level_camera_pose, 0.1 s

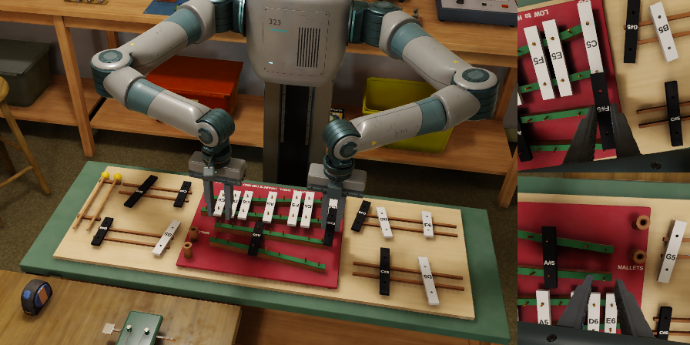R -89 998 1057, 1 100 0, -96 1 28, 35. L 186 991 1008, 0 100 1, 98 0 -22, 21. Base. Camera 1909, 1 64 77, 100 -1 0
R478750514501600500404501528035 L547748502500600501598500478021 B500500500

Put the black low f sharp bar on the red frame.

R458750511500600499405500531035 L526748499499600501598501481000
